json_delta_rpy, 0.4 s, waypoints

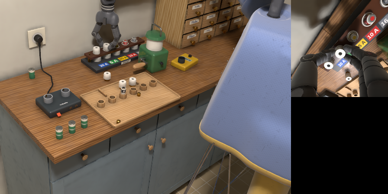R 816 -109 950, 0 0 -100, -93 -37 0, 22, tips 0 -23 176, 15 21 178, -15 23 177. Camera -201 1221 1817, 41 -71 -57, -83 -55 9

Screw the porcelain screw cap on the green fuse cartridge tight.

{"arm": {"position": {"x": -0.3, "y": -0.7, "z": -0.2}, "rotation": {"roll": 0.4, "pitch": 0.3, "yaw": -47.6}, "grip": 0.05, "thumb": {"thumb_x": 0.0, "thumb_y": 15.3, "thumb_z": -5.7}, "index": {"index_x": 0.0, "index_y": -11.4, "index_z": -3.9}, "middle": {"middle_x": 0.0, "middle_y": -12.0, "middle_z": -3.8}}}
